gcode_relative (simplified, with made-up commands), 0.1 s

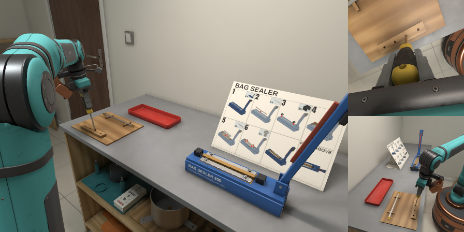R 637 377 164, 12 -6 -99, -50 -87 -1, 31. Base. Camera -42 -281 518, 85 32 -42, 36 -93 2

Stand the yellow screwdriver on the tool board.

G91 G1 X0.0 Y0.0 Z-0.7 A0.0 B0.0 C0.0 S0.4
